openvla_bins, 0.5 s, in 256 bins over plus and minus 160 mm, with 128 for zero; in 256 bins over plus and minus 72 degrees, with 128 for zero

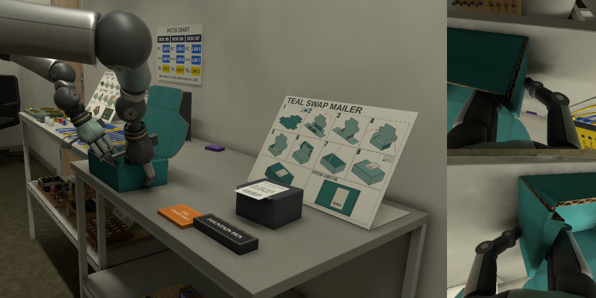R -222 90 1097, 4 83 55, -65 -39 64, 3, tips 0 -7 141, 23 14 146, 0 13 146, -23 13 145. L -374 39 1264, 46 83 32, -55 -2 83, 3, tips 0 11 142, 23 -9 147, 0 -10 147, -23 -10 147. Base. Camera 367, 4 -97 -22

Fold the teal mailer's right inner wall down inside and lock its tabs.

124 131 128 136 129 124 0 128 128 128 128 128 128 128 127 128 128 128 127 129 119 125 128 128 128 10 128 138 132 128 119 131 128 120 130 128 120 130 128 128 128
